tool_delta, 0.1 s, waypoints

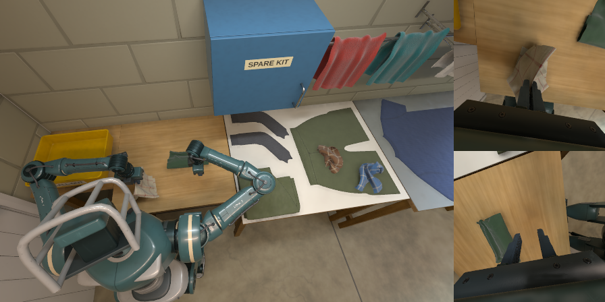R -112 927 410, 0 100 0, 10 0 -100, 33. L -420 956 357, -1 100 0, 100 1 10, 3. Base. Camera 1080, 2 87 49, 100 -2 0

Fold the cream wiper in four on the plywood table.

R500500500500500500499 L507494467500500499497 B500499501
